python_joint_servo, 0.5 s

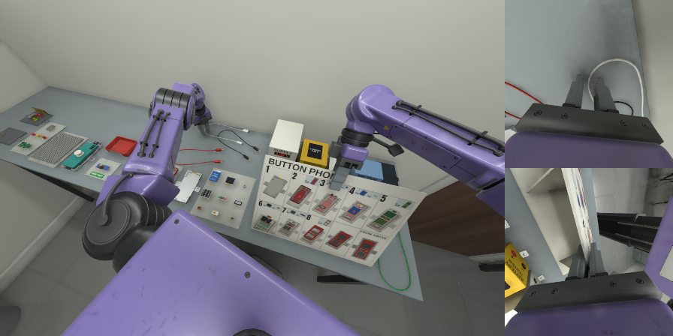R joints 107 15 75 80 -2 -130 6, 427 -38 232, -48 -12 -87, -84 -22 50, 10. L joints 99 31 -22 40 39 -70 -136, 539 606 19, 0 0 -100, 93 -37 0, 24. Torso joints 798. Base. Head 32 56. Camera 110 38 652, 47 30 -83, 53 -85 0
right.servo_j([1.873, 0.260, 1.315, 1.398, -0.036, -2.276, 0.102])
right.gripper.move(0.010)
left.servo_j([1.729, 0.534, -0.382, 0.707, 0.681, -1.214, -2.378])
left.gripper.move(0.024)
torso.move(0.798)
base.move(0.000, 0.000, 0.000)
head.move(0.561, 0.978)

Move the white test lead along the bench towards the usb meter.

right.servo_j([1.873, 0.259, 1.314, 1.396, -0.036, -2.276, 0.102])
right.gripper.move(0.000)
left.servo_j([1.706, 0.538, -0.373, 0.686, 0.685, -1.215, -2.376])
